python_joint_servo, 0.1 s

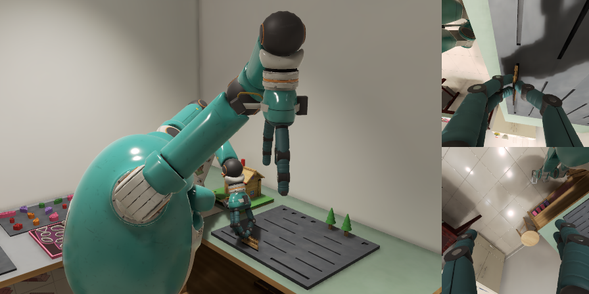R joints 143 16 84 86 49 115 3, 307 -437 525, 0 0 -100, 0 100 0, 126, tips 0 -75 146, 12 74 147, -12 74 147. L joints 69 97 -91 140 -111 32 104, 301 239 52, 19 -41 -89, 79 61 -11, 0, tips 0 7 145, 12 -9 147, -12 -10 146. Torso joints 473. Base. Camera 200 -1184 789, 1 96 -28, 100 -1 0
right.servo_j([2.499, 0.280, 1.464, 1.497, 0.847, 2.008, 0.059])
right.gripper.move(0.126)
right.move_thumb(0.000, -0.075, 0.146)
right.move_index(0.012, 0.074, 0.147)
right.move_middle(-0.012, 0.074, 0.147)
left.servo_j([1.203, 1.701, -1.590, 2.452, -1.944, 0.563, 1.809])
left.gripper.move(0.000)
left.move_thumb(0.000, 0.007, 0.145)
left.move_index(0.012, -0.009, 0.147)
left.move_middle(-0.012, -0.010, 0.146)
torso.move(0.473)
base.move(0.000, 0.000, 0.000)

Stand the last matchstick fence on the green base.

left.servo_j([1.233, 1.740, -1.578, 2.461, -1.843, 0.575, 1.739])
left.move_thumb(0.000, -0.005, 0.139)
left.move_index(0.012, 0.001, 0.142)
left.move_middle(-0.012, 0.000, 0.143)
